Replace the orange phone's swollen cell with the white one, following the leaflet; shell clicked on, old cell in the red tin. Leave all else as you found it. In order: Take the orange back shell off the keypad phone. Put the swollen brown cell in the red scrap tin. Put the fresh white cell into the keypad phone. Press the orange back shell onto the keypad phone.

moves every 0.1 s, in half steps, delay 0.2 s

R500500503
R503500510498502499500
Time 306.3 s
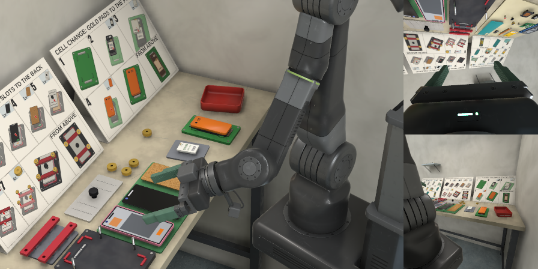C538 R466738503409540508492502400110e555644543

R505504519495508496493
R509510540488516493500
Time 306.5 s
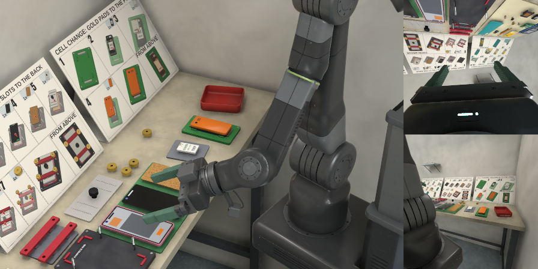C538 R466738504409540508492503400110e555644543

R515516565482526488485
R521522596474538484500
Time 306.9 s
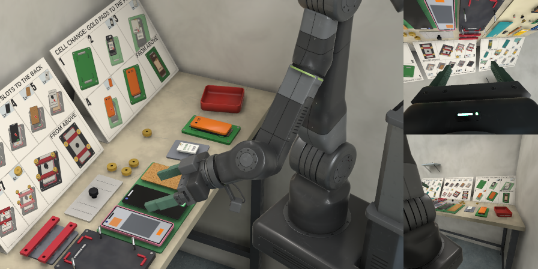C538 R468741514414547517477493403095e558644546

R532532633461564482493
R533532631457570484500
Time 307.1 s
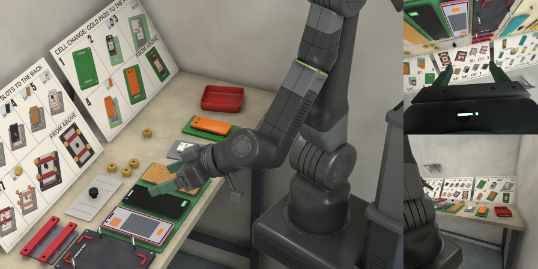C538 R471744527421555526459483410087e562643550

R534532627456574488492
R534530621457576494500
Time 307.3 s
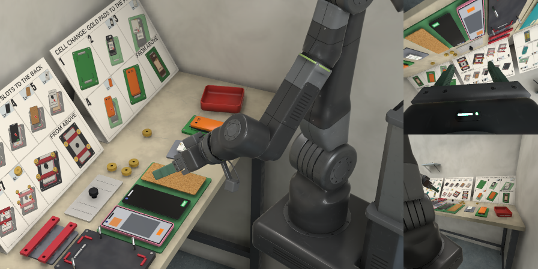C538 R475747541432565534438474426080e566643553

R531530619457580496493
R530528616457582499500
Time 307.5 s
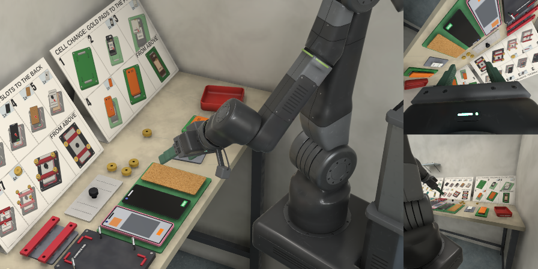C538 R478751554445573539420466451072e570644555

R531528612459584500497
R530526611459586506500
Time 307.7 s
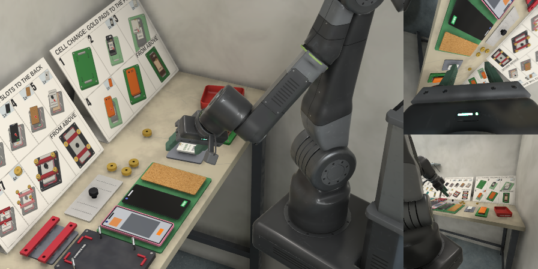C538 R482754567457581541410461482065e571644554

R528526609461588510500
R527524611462590513500
